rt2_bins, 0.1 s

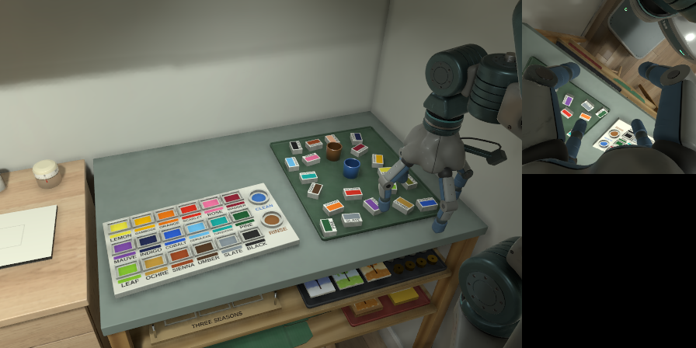R 385 -42 217, 0 0 -100, 0 100 0, 120, tips 0 -69 158, 70 0 158, 0 70 158, -70 0 158. Base. Camera -174 385 774, 77 -16 -62, -21 -98 0

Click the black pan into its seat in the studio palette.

0 128 128 128 128 128 128 77 128 128 128 128 128 128 128 128 128 128 128 128 130 128 128
